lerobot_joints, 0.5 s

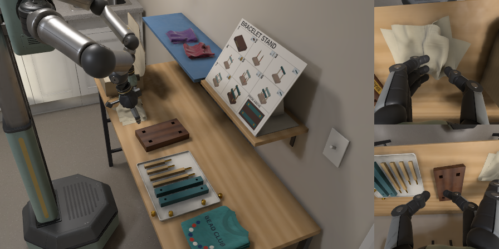R joints 87 71 -122 133 -54 -36 50, 374 -308 206, 26 0 -97, -2 100 -1, 26, tips 0 -23 145, 23 102 130, 0 21 146, -23 103 129. L joints 63 17 -102 85 -67 -24 58, 441 50 75, 1 0 -100, 14 99 0, 30, tips 0 25 145, 23 -23 147, 0 -23 146, -23 -23 147. Torso joints 938. Base. Camera 76 -1490 1113, 33 72 -61, 92 -39 3
{"right_j1.pos": 87.3, "right_j2.pos": 71.1, "right_j3.pos": -122.1, "right_j4.pos": 132.8, "right_j5.pos": -53.5, "right_j6.pos": -35.7, "right_j7.pos": 49.9, "right_grip.pos": 21, "right_thumb_x.pos": 0.0, "right_thumb_y.pos": -22.7, "right_thumb_z.pos": 144.7, "right_index_x.pos": 23.0, "right_index_y.pos": 101.5, "right_index_z.pos": 130.2, "right_middle_x.pos": 0.0, "right_middle_y.pos": 21.2, "right_middle_z.pos": 146.4, "right_ring_x.pos": -23.0, "right_ring_y.pos": 102.6, "right_ring_z.pos": 129.1, "left_j1.pos": 63.0, "left_j2.pos": 16.9, "left_j3.pos": -101.9, "left_j4.pos": 84.5, "left_j5.pos": -66.8, "left_j6.pos": -24.2, "left_j7.pos": 57.5, "left_grip.pos": 24, "left_thumb_x.pos": 0.0, "left_thumb_y.pos": 24.7, "left_thumb_z.pos": 144.9, "left_index_x.pos": 23.0, "left_index_y.pos": -22.9, "left_index_z.pos": 146.7, "left_middle_x.pos": 0.0, "left_middle_y.pos": -22.9, "left_middle_z.pos": 146.2, "left_ring_x.pos": -23.0, "left_ring_y.pos": -22.9, "left_ring_z.pos": 146.6, "t1.pos": 937.9, "forward.pos": 0.0, "left.pos": 0.0, "turn_left.pos": 0.0}

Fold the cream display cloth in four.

{"right_j1.pos": 87.3, "right_j2.pos": 71.2, "right_j3.pos": -122.1, "right_j4.pos": 132.9, "right_j5.pos": -53.6, "right_j6.pos": -35.7, "right_j7.pos": 49.9, "right_grip.pos": 21, "right_thumb_x.pos": 0.0, "right_thumb_y.pos": -23.1, "right_thumb_z.pos": 145.0, "right_index_x.pos": 23.0, "right_index_y.pos": 102.9, "right_index_z.pos": 128.8, "right_middle_x.pos": 0.0, "right_middle_y.pos": 21.5, "right_middle_z.pos": 146.7, "right_ring_x.pos": -23.0, "right_ring_y.pos": 102.5, "right_ring_z.pos": 129.2, "left_j1.pos": 66.8, "left_j2.pos": 17.2, "left_j3.pos": -102.6, "left_j4.pos": 91.0, "left_j5.pos": -72.2, "left_j6.pos": -23.5, "left_j7.pos": 55.2, "left_grip.pos": 24, "left_thumb_x.pos": 0.0, "left_thumb_y.pos": 25.0, "left_thumb_z.pos": 144.8, "left_index_x.pos": 23.0, "left_index_y.pos": -22.5, "left_index_z.pos": 146.6, "left_middle_x.pos": 0.0, "left_middle_y.pos": -23.8, "left_middle_z.pos": 146.1, "left_ring_x.pos": -23.0, "left_ring_y.pos": -23.0, "left_ring_z.pos": 146.5, "t1.pos": 937.8, "forward.pos": 0.0, "left.pos": 0.0, "turn_left.pos": 0.0}
